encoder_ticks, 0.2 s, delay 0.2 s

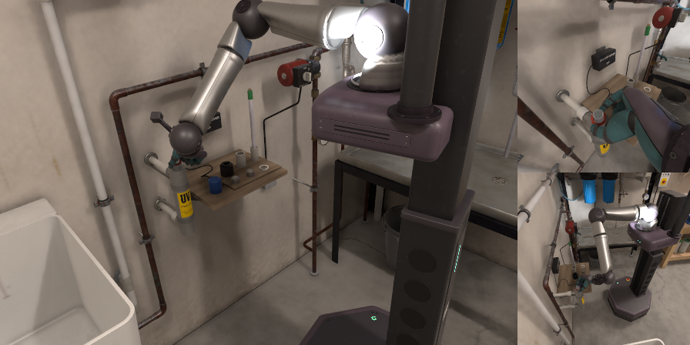R joints 3 87 47 89 54 -87 14, 601 139 144, 62 6 -78, 16 -99 5, 13, tips 22 25 125, 20 70 126, 6 36 72, -9 33 67, -19 33 62. Torso joints 856. Base. Camera -236 842 663, 54 -70 -47, -81 -58 -6
2086,3040,2586,3063,2657,1061,2207,13,22,25,125,20,70,126,6,36,72,-9,33,67,-19,33,62,856,0,0,2048

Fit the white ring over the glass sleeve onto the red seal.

2086,3040,2586,3063,2657,1062,2207,69,16,-12,123,15,106,124,6,43,74,-10,39,66,-21,37,60,856,0,0,2048
